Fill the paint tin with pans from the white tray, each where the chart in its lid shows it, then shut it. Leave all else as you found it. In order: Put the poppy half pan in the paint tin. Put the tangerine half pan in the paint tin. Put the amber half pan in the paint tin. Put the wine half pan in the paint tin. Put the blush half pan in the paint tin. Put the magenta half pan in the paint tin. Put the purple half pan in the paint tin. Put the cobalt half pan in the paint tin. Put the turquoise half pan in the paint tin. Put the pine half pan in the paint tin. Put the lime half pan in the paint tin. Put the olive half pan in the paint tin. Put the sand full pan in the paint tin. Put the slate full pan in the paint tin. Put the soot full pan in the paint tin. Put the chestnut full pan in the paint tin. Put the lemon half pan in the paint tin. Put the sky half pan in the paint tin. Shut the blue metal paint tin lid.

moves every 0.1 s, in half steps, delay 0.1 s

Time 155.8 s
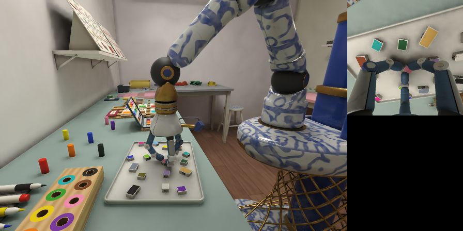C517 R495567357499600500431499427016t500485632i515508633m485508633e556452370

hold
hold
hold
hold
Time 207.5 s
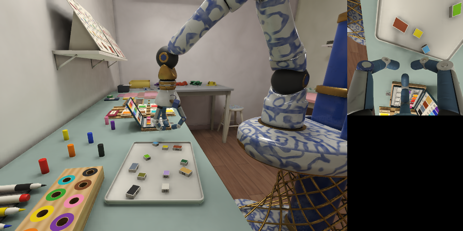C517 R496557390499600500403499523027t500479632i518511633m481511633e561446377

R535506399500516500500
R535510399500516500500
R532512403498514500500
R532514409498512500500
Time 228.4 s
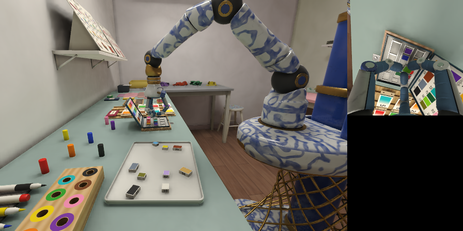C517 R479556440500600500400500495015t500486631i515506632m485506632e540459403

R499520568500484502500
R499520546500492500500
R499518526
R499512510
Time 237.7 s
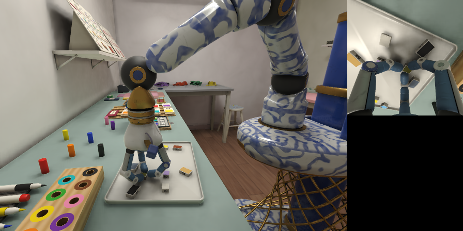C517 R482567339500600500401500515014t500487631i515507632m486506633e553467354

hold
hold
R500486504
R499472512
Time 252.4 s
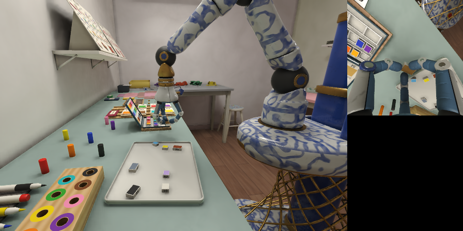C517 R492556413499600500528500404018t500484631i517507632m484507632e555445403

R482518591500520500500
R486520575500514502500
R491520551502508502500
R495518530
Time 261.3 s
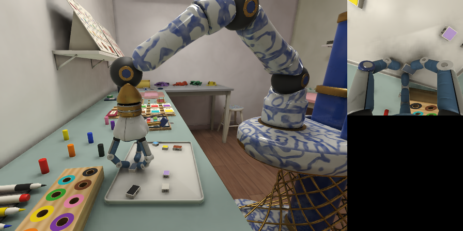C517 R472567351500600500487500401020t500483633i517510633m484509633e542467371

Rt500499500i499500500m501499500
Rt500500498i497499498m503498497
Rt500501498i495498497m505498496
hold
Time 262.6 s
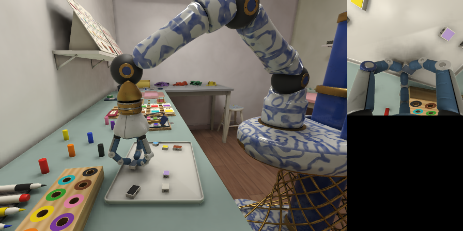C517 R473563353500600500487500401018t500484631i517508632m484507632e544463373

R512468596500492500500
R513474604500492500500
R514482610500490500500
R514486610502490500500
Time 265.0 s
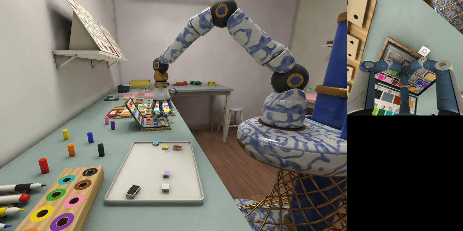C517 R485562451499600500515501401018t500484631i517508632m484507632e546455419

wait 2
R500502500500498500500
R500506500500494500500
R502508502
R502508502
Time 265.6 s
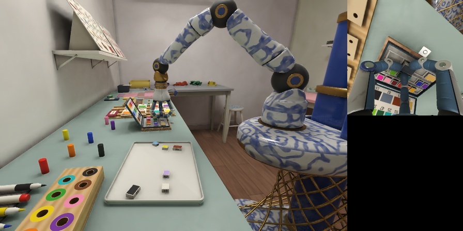C517 R485563451499600500517501401018t500484631i517508632m484507632e545456420

R500508500
R500508500
hold
hold
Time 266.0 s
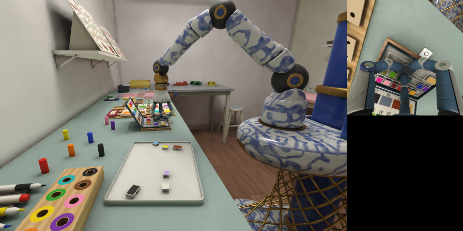C517 R485565451499600500517501401018t500484631i517508632m484507632e545456420

R500500500
Ri496499498m504500498
Rt500498501i498501499m501501499
R500498500t500495501i501502500m498503500
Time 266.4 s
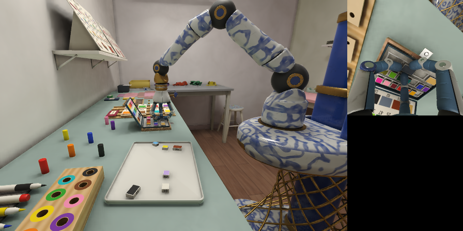C517 R485565451499600500517501401019t500484631i517508632m484507632e545456420

Rm497504500
Rt500496501i502502501m497503501
Rm498502501
R500496498i501501500
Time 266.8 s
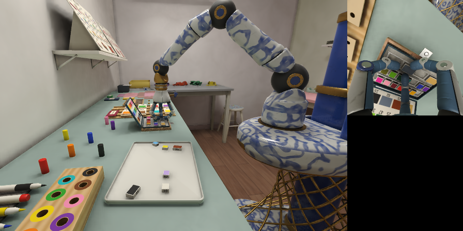C517 R485565451499600500517501401026t500479632i518510633m482510632e545456420

R501490494t500501500i499500500m501500500
R501490490t500506500i495497500m504497500
R501492488t500505500
R501496490t500504500m504497500
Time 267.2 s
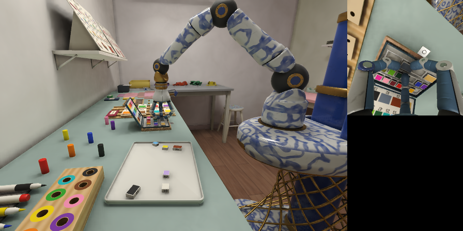C517 R485563449499600500517501401018t500483632i515508633m485509633e546455419

Rt500504500i495497500m505498500
R500500498i495497500m505498500
R500502500t500504500i495497500m505498500
Rt500504500m504498500
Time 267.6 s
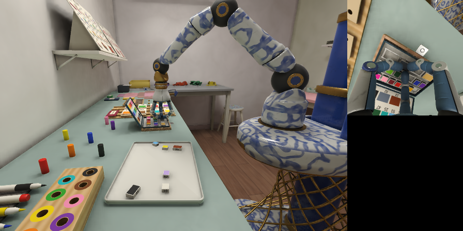C517 R485563449499600500517501401008t500487633i510505633m490506633e546455419

R500502500t500502499i497498498m503498498
R500502500t500502500i499500500m501499500
R500502500
R500502500
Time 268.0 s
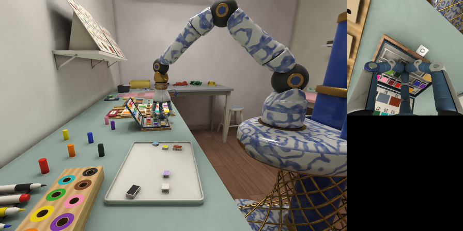C517 R485564449499600500517501401004t500490632i508505633m491505632e546455419

R500504500
R500508500
R500516500
R500524500i501500500e490510497
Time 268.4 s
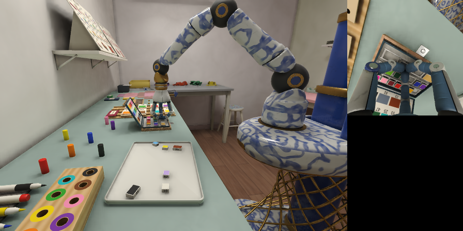C517 R485564449499600500517501401002t500491632i507505632m492505632e545456419

R500532500e488514497
R502530500t500499502
Rt500498502m499501502
Rt500500501i499499500m501499500
Rt500501501i497498500m503498500
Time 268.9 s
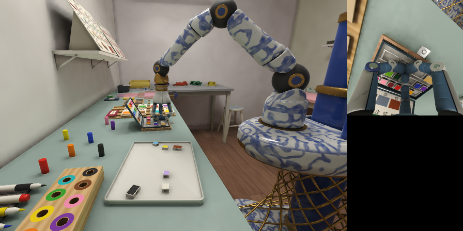C517 R485565449498600501517501401001t500491630i507505629m492505630e545456418

hold
R502514498t500499502i500500501m501499501
R502498498t500493503i506503503m495502503
R500480480t500487504i512507504m489506504
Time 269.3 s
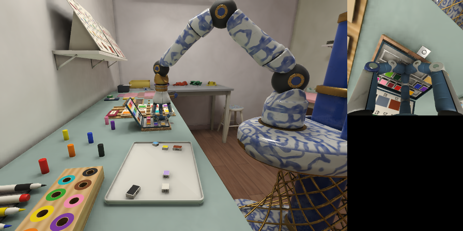C517 R485565449499600500517501401005t500489630i508505630m491505630e545456418

R497464449500504500500t500486503i513507503m488507503
R497462419500510500500
R494472401500512500500i505503501
R493482393500512500500t500499500
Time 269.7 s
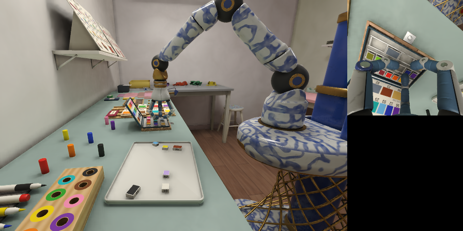C517 R484559434498600501512501401028t500477632i519511632m481511632e548451410

R493488391500512500500m499501500
R493492391498514498500
R494494389498514498500e502498444
R494496389498516500500e502500442
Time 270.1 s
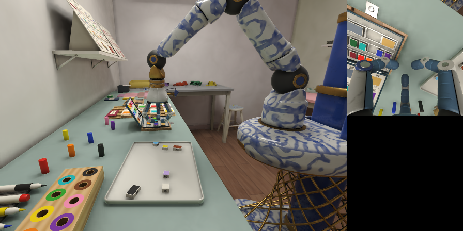C517 R483557408499600500501500400030t500477633i520511633m480512633e550449399

R493498391500516500500
R493500391500516500500
R493500391498514500500
R493502391498516500500
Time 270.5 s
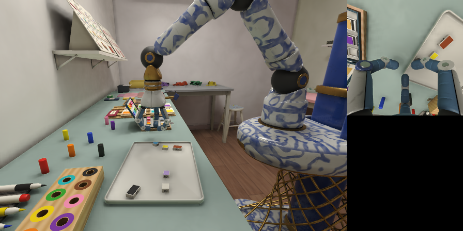C517 R482557385499600500489500401030t500477633i520511633m480512633e551450388

R493502391498516500500
R494504389500514500500
R493506391500514500500
R493506391498514500500
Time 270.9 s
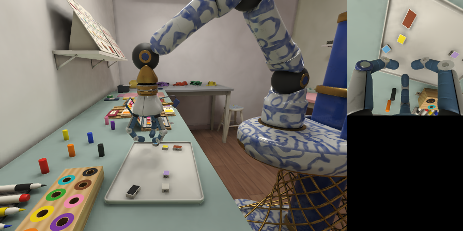C517 R480558362499600501478500402030t500477633i520511633m480512633e550454377

R491508390498514500500e496534443
R493510393500512500500
R493512393500512500500
R494512405498510500500
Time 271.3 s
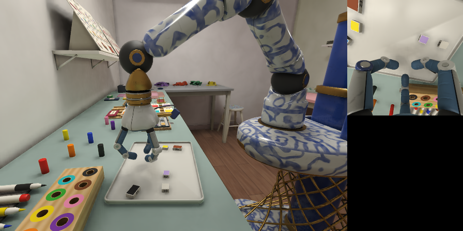C517 R479560340500600500470500405030t500477633i520511633m480512633e549462366

R496514421498506500500
R498514441
R498514462
R498512478
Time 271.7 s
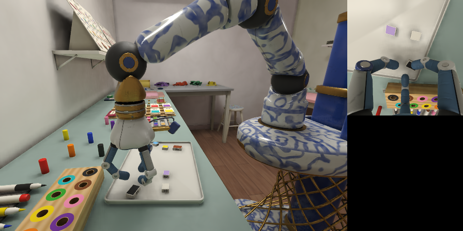C517 R478563329500600500468500405030t500477633i520511633m480512633e547469360

R499508490
hold
R500502500
hold
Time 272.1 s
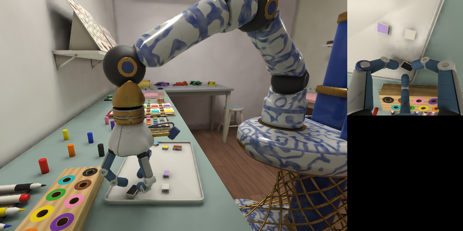C517 R478563328500600500468500405030t500477633i520511633m480512633e547470359

hold
hold
R498506504
R495514508
R497516506
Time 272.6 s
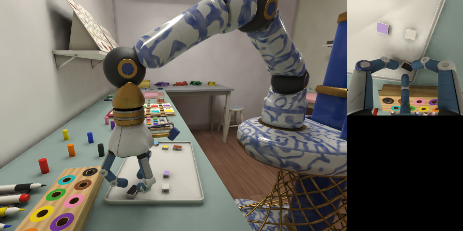C517 R478565329500600500468500405030t500477633i520511633m480512633e546471359

R500512502t500503500i498499500m502499500
R500508500t500505500i496497500m504497500
Rt500505500
Rt500504500i496497500m504497500
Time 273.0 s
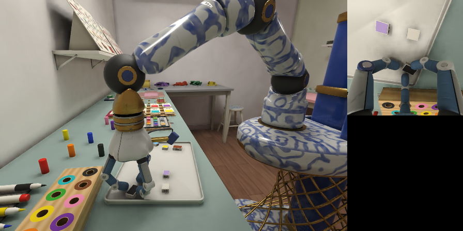C517 R478567329500600500468500405023t500481632i517509633m483510633e546472359

Rt500503500i496498500m504498500
R500500500t500499500i498500499m501500499
Rt500500498i496499497m504499497
Rt500501498i495498496m505498496
hold
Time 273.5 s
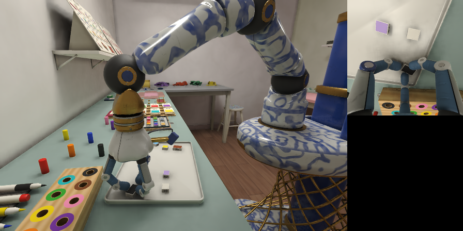C517 R478567329500600500468500405020t500482632i516508633m484508633e546472359

hold
hold
hold
R502484504
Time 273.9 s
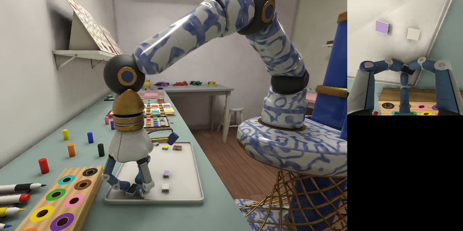C517 R478567329500600500468500405018t500484631i516507632m484507632e546472359

R501470514
R501462546500498502500
R503466581500494500500
R505470605500492500500
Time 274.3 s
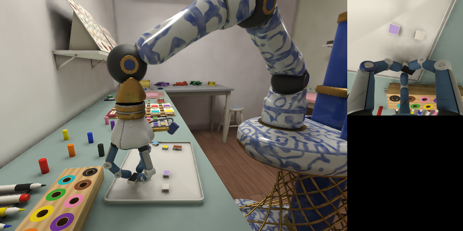C517 R478561338499600500470499405018t500484631i516507632m484507632e548464364

R506478613500490500500e511454549
R506484615502488500500
R506486615502486500500
R506488615500486500500
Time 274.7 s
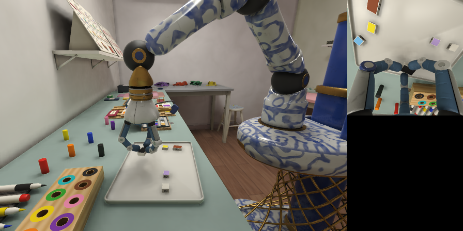C517 R479557364499600500479499402018t500484631i516507632m484507632e550455375

R506490615500486498500
R506492617502486498500
R506494617502486500500
R506496615502486500500
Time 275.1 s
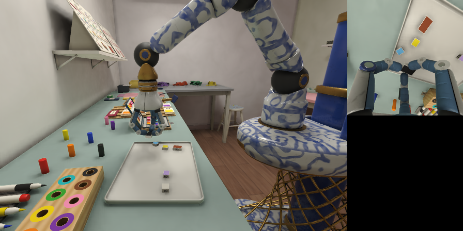C517 R480555386499600500488500401018t500484631i516507632m484507632e550451388

R506496615500486500500e499490546
R506498615500486500500
R506498615502486500500
R506500617502486500500
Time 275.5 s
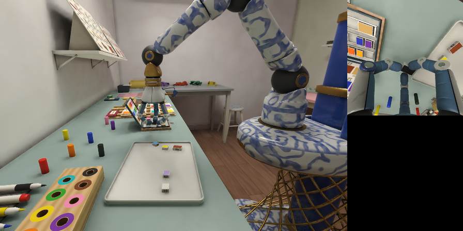C517 R482555410499600500498500400018t500484631i516507632m484507632e550449398

R506502617500488500500
R506504617500488500500
R506506615502488500500
R506510613502488502500
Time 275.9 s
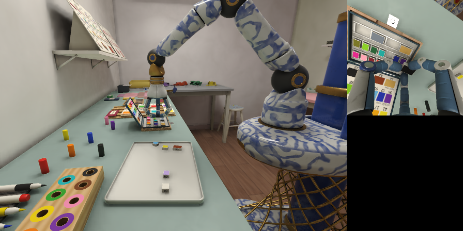C517 R483556434499600500508500400018t500484631i516507632m484507632e548451410

R504512611502490502500e487522551
R504516599500492500500e485526545
R503516581500494500500
R504518557
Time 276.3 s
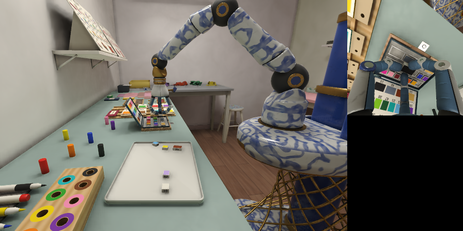C517 R484559455499600500514500401018t500484631i516507632m484507632e545456420

R502516536
R500514516
R499510508
hold
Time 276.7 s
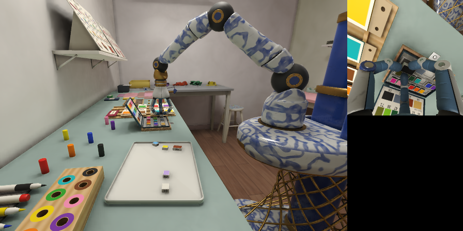C517 R484562460498600500514500401018t500484631i516507632m484507632e544458423

R500500500
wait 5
R502502500
R502506500500502500500
R504508498500504500500
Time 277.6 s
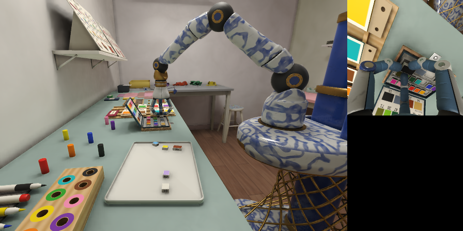C517 R484563460498600500514500401018t500484631i516507632m484507632e544458423

R502508498500504500500
R500508500
R500508500
R500508500
